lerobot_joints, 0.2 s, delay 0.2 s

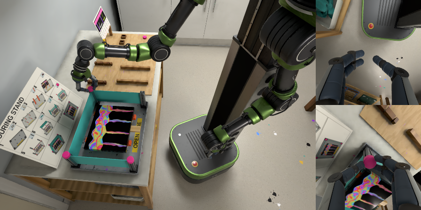R joints 6 26 82 13 -75 156, 667 -269 950, -6 -5 -100, -95 -30 7, 19, tips 0 -16 143, 12 21 146, -12 17 145. L joints 1 -31 94 -1 -100 -1, 147 223 672, 4 0 -100, -100 0 -4, 20, tips 0 19 145, 12 -18 146, -12 -18 146. Torso joints 686. Base. Camera 565 503 1748, -20 -54 -82, -93 37 -2
{"right_j1.pos": 6.2, "right_j2.pos": 25.9, "right_j3.pos": 82.4, "right_j4.pos": 12.9, "right_j5.pos": -74.5, "right_j6.pos": 155.8, "right_grip.pos": 15, "right_thumb_x.pos": 0.0, "right_thumb_y.pos": -16.3, "right_thumb_z.pos": 143.1, "right_index_x.pos": 11.5, "right_index_y.pos": 21.1, "right_index_z.pos": 146.1, "right_middle_x.pos": -11.5, "right_middle_y.pos": 17.5, "right_middle_z.pos": 145.5, "left_j1.pos": 1.1, "left_j2.pos": -31.0, "left_j3.pos": 94.0, "left_j4.pos": -0.7, "left_j5.pos": -100.3, "left_j6.pos": -1.0, "left_grip.pos": 16, "left_thumb_x.pos": 0.0, "left_thumb_y.pos": 19.1, "left_thumb_z.pos": 145.3, "left_index_x.pos": 11.5, "left_index_y.pos": -17.8, "left_index_z.pos": 146.5, "left_middle_x.pos": -11.5, "left_middle_y.pos": -17.8, "left_middle_z.pos": 146.5, "t1.pos": 686.3, "forward.pos": 0.0, "left.pos": 0.0, "turn_left.pos": 0.0}

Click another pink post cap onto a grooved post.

{"right_j1.pos": 6.2, "right_j2.pos": 25.8, "right_j3.pos": 83.5, "right_j4.pos": 12.9, "right_j5.pos": -75.5, "right_j6.pos": 156.1, "right_grip.pos": 3, "right_thumb_x.pos": 0.0, "right_thumb_y.pos": 5.7, "right_thumb_z.pos": 133.1, "right_index_x.pos": 11.5, "right_index_y.pos": -0.3, "right_index_z.pos": 138.2, "right_middle_x.pos": -11.5, "right_middle_y.pos": -1.0, "right_middle_z.pos": 138.5, "left_j1.pos": 1.1, "left_j2.pos": -31.1, "left_j3.pos": 94.1, "left_j4.pos": -0.7, "left_j5.pos": -100.3, "left_j6.pos": -1.0, "left_grip.pos": 16, "left_thumb_x.pos": 0.0, "left_thumb_y.pos": 19.6, "left_thumb_z.pos": 146.1, "left_index_x.pos": 11.5, "left_index_y.pos": -17.6, "left_index_z.pos": 147.0, "left_middle_x.pos": -11.5, "left_middle_y.pos": -17.6, "left_middle_z.pos": 147.0, "t1.pos": 686.7, "forward.pos": 0.0, "left.pos": -0.2, "turn_left.pos": 0.0}
